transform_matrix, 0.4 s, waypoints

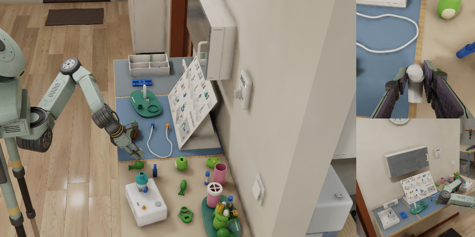R 634 -60 55, 53 0 -85, -1 -100 -1, 27. Base. Camera 422 -1437 1333, 21 76 -62, 97 -24 4
matrix: 0.846 -0.006 0.534 0.634 -0.010 -1.000 0.004 -0.060 0.534 -0.008 -0.846 0.055; gripper: 0.027
base: 0.000 0.000 0.000

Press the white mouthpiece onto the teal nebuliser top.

matrix: 0.844 0.083 0.531 0.621 0.067 -0.996 0.050 -0.179 0.533 -0.006 -0.846 0.157; gripper: 0.019
